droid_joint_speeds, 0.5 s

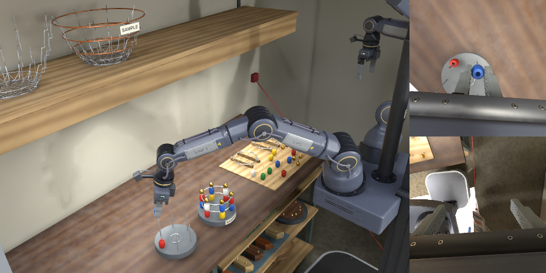R joints -17 -19 -22 102 -27 93 -6, 278 -375 378, 0 0 -100, 0 -100 0, 110. L joints 50 46 -7 44 -7 60 1, 444 739 143, 14 19 -97, 80 -60 0, 20. Torso joints 564. Base. Camera -429 1287 993, 65 -59 -48, -69 -73 -4

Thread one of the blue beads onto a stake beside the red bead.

[0.00, 0.00, 0.00, 0.00, 0.00, 0.00, 0.00, 0.00, 0.02, 0.05, 0.00, 0.04, 0.00, -0.09, 0.00, 0.91, 0.000, 0.000, 0.000, 0.000]
